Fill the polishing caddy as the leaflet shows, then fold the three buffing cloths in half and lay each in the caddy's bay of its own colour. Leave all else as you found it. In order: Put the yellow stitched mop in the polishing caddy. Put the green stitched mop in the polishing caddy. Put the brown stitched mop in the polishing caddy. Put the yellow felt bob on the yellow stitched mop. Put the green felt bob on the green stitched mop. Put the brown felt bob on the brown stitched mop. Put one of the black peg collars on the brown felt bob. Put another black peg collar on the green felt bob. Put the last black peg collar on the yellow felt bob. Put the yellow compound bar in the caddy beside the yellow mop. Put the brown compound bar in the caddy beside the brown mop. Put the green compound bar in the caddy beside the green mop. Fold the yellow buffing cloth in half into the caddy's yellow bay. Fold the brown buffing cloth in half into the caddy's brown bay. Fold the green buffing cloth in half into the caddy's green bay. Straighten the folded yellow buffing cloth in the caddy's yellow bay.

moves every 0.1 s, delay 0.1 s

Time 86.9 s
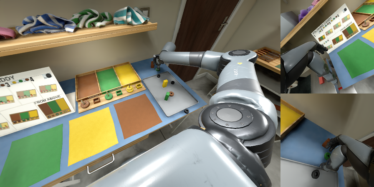C552 R538624429499600500487500599057t516510624i527584625m506584625r487540567e584553328 L342572233500600500543500410096t517513622i529394623m506393625r482393621e405569157 E474552

R513510524500514499500
R510517517501510500500
R505524510501505500500
R502524504
R501518501
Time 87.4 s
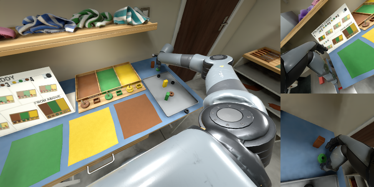C552 R544632438499600500505500600057t516510624i527584625m506584625r487540567e574561332 L342572233500600500543500410096t517513622i529394623m506393625r482393621e405569157 E474552

R500513500
R500510499
R500507500
R500505500
R500504500
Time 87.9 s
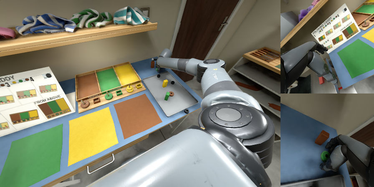C552 R544638438500600500505500600057t516510624i527584625m506584625r487540567e573564332 L342572233500600500543500410096t517513622i529394623m506393625r482393621e405569157 E474552

hold
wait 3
Rt500504500i500496500m500496500
Rt501504500i500498500m500498500
Rt501510499i500495500m500495499r500500497
Rt501515498i499493499m500493498
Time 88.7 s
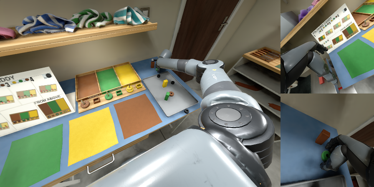C552 R544639438500600500505500600052t517513624i527582625m506582625r487540567e573564332 L342572233500600500543500410096t517513622i529394623m506393625r482393621e405569157 E474552

Rt501512499m500493499r500500497
Rt500497501i500499500m500500501r500500502
Rt499494501i500500501
Rt500502500i500498500m500499500r500500502
Rt500511498i500494499m500495499r500500498
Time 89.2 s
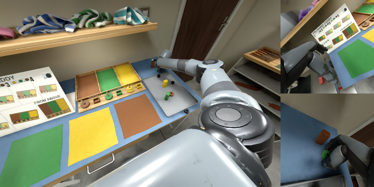C552 R544639438500600500505500600042t517519624i526577625m506578624r487540566e573564332 L342572233500600500543500410096t517513622i529394623m506393625r482393621e405569157 E474552

Rt500501500i500499500m500499500r500500501
Rt500499500
Rt500504500i500497500m500497500r500500501
Rt501512498i500494499m500494499r500500497
Rt501515497i499493499m500493498
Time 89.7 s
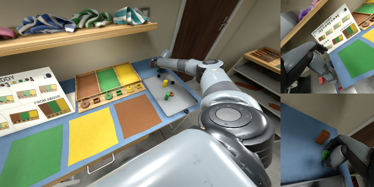C552 R544639438500600500505500600036t517522623i526574624m506576624r487540566e573564332 L342572233500600500543500410096t517513622i529394623m506393625r482393621e405569157 E474552

Rr500500497
Rt501514497i499492499m500492498r500500497
Rr500500497
Rr500500497
Rr500500497
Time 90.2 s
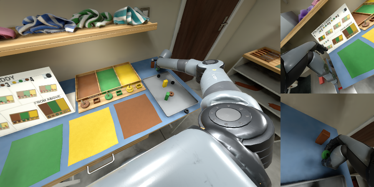C552 R544639438500600500505500600034t517523623i526573625m506575624r487540561e573564332 L342572233500600500543500410096t517513622i529394623m506393625r482393621e405569157 E474552

R500498500
R500492500r500501498
R500484500
R500475499
R499471495500498500500t501515497m500493499r500501499e512480499
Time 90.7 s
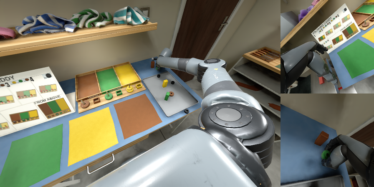C552 R544635438500600500505500600034t517523623i526573625m506575624r487541558e575561332 L342572233500600500543500410096t517513622i529394623m506393625r482393621e405569157 E474552

R495474489500494500500e517481494
R491480482500490500500e520484491
R488486476500487500500
R487490473499486500500
R487492472499485500500
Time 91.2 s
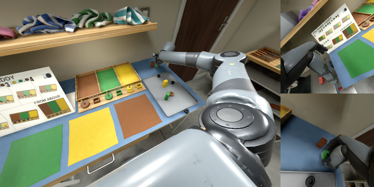C552 R539623429500600501488499599034t517524623i526573625m506575625r487542557e586552327 L342572233500600500543500410096t517513622i529394623m506393625r482393621e405569157 E474552

R486492473500485500500
R486491473500485500500
R485491472499485500500
R484492472499486501500
R481494472500486501500
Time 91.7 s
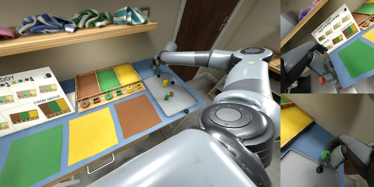C552 R531618414500600500461500592034t517524623i526573625m506575625r487542557e593546321 L342572233500600500543500410096t517513622i529394623m506393625r482393621e405569157 E474552

R477496472500486500500
R472496472499487500500
R469497472499488500500
R468497472500488500500e497496502
R468498472500487500500
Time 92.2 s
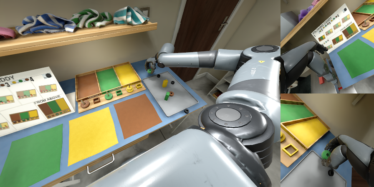C552 R517616399500600500440500580034t517524623i526573625m506575625r487542557e594544320 L342572233500600500543500410096t517513622i529394623m506393625r482393621e405570157 E474552

R469498472500487500500
R469498471499488500500
R469498472499488500500
R469498472500488500500
R467498473500488500500
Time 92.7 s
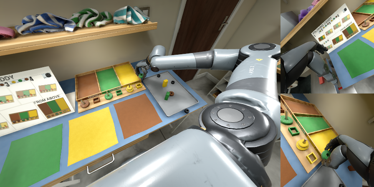C552 R500615384500600500423500564034t517524623i526573625m506575625r487542557e592544322 L342571233500600500543500410096t517513622i529394623m506393625r482393621e405569157 E474552

R466498475500489501500
R465499478500490501500
R463500481500492500500
R461500483499493500500e476508516
R461501483499494500500e474508515
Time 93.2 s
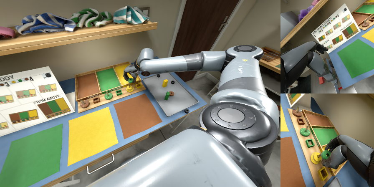C552 R480614372500600500412500548034t517524623i526573625m506575625r487542557e582549329 L342572233500600500543500410096t517513622i529394623m506393625r482393621e405569157 E474552

R461500483500494500500e473510514
R462501483501493500500e472509513
R461501483500493501500
R461499484500493501500
R463500484500494500500
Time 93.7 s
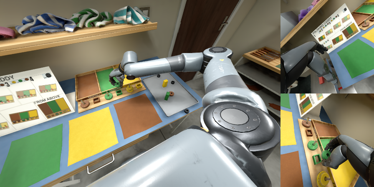C552 R458615362500600500407500537034t517524623i526573625m506575625r487542557e567554336 L342572233500600500543500410096t517513622i529394623m506393625r482393621e405569157 E474552

R467503485500495500500
R473505487500496500500
R482507490
R491507493
R497504497
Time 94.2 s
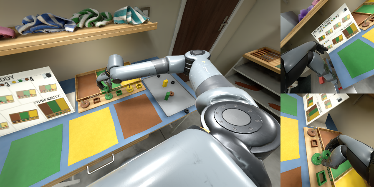C552 R444617356500600500405501530034t517524623i526573625m506575625r487542557e556558338 L342572233500600500543500410096t517513622i529394623m506393625r482393621e406569157 E474552

R500501499
hold
hold
R500501500
R501502500
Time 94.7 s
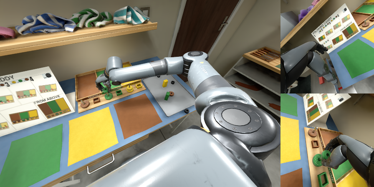C552 R443618355500600500405500530034t517524623i526573625m506575625r487542557e556559338 L342572233500600500543500410096t517513622i529394623m506393625r482393621e405569157 E474552

R501504499
R501505499
R500505500
R500505501
R500505500
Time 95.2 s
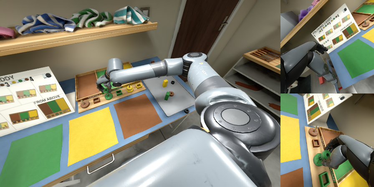C552 R444621355500600500405500530034t517524623i526573625m506575625r487542557e556560338 L342572233500600500543500410096t517513622i529394623m506393625r482393621e405569157 E474552

R500506499
R500506500
R500505500
R500506500
R500506500
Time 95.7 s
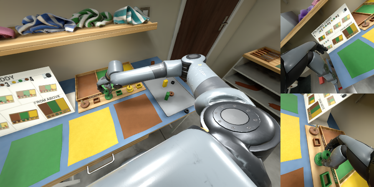C552 R444623355500600500405500530034t517524623i526573625m506575625r487542557e555561338 L342572233500600500543500410096t517513622i529394623m506393625r482393621e405569157 E474552

R501505500
R501505500
R500505500
R500506500
R500506500
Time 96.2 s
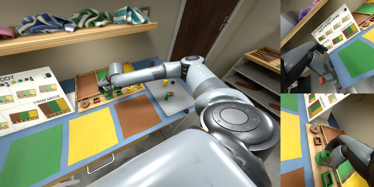C552 R444627355500600500405500530034t517524623i526573625m506575625r487542557e555563337 L342572233500600500543500410096t517513622i529394623m506393625r482393621e405569157 E474552

R500505500
R500505500
R500505500
R500505500e499500500
R500505500
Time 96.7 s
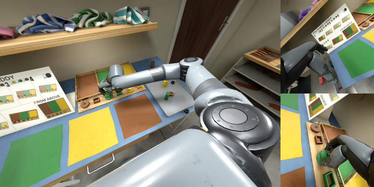C552 R444630355500600500405500530034t517524623i526573625m506575625r487542557e555564337 L342572233500600500543500410096t517513622i529394623m506393625r482393621e405569157 E474552

R500505500
R500506500
R500504500
R501502500
hold
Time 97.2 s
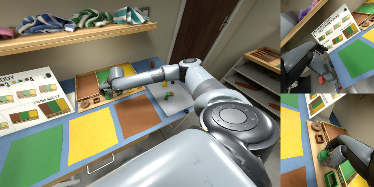C552 R444632355500600500405500530034t517524623i526573625m506575625r487542557e554566337 L342572233500600500543500410096t517513622i529394623m506393625r482393621e405569157 E474552

hold
R500500500t502512497i500494499m500493498r500501499
Rt501505499i500498500m500497499
R500499500t500499500i500501500m500501500r500499500
Ri500501500r500499501
Rt500499500i500502500m500502500
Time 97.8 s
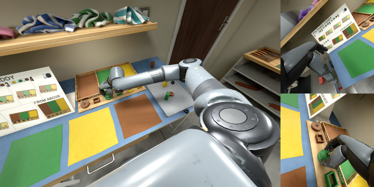C552 R444632355500600500405500530037t517522623i526575625m506576625r487542557e554566337 L342572233500600500543500410096t517513622i529394623m506393625r482393621e405569157 E474552

Rt500498500i500502500m500502500
Rt500495500i500504500m500505500
R500495500t500494500i500504500m500504500r500499504
R500488500i500502500m500501500r500499505
R500478500m500498500r500499505
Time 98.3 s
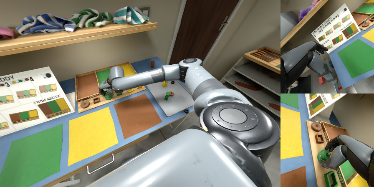C552 R444631355500600500405500530046t517517624i526579625m506581625r487541559e555564337 L342572233500600500543500410096t517513622i529394623m506393625r482393621e405569157 E474552

R501470500r500499505
R505468500r500499504
R511470501t500498500r500500503e512480501
R524480502500501500500r500500502e524484497
R536492505i500501500m500501500e533489493
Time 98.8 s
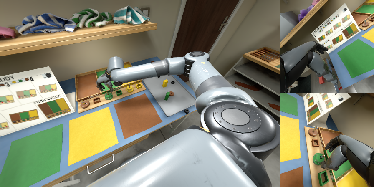C552 R447615355500600500405500530047t517515623i526579625m506579625r487540566e561556337 L342572233500600500543500410096t517513622i529394623m506393625r482393621e406569157 E474552

R542499506500501500500e536491490
R543500506500502500500t500499500m500502500e538488487
R543501506i500501500
R543501506t500498500i500501500
R542500506500501500500i500501500m500501500
